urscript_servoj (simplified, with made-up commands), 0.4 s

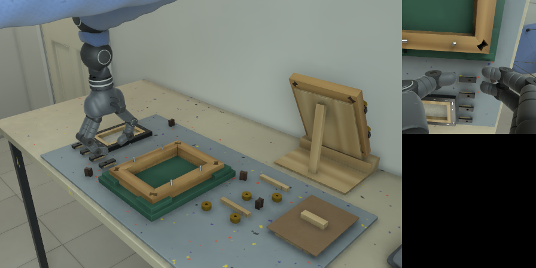R joints 98 23 -111 115 -71 -3 1, 643 -24 88, 4 0 -100, -100 1 -4, 41, tips 0 -33 159, 15 31 160, -15 31 160. Torso joints 724. Base. Camera 154 -921 614, 61 66 -44, 73 -68 -1
servoj([1.7047, 0.4042, -1.9320, 2.0069, -1.2442, -0.0564, 0.0135])
rq_move(186)
set_thumb([0.000, -0.033, 0.159])
set_index([0.015, 0.031, 0.160])
set_middle([-0.015, 0.031, 0.160])
set_torso([0.724])
set_base([0.000, 0.000, 0.0000])

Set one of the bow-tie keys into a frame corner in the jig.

servoj([1.6449, 0.3177, -1.9526, 2.0494, -1.2297, -0.1081, 0.1291])
set_base([0.000, 0.000, 0.0003])
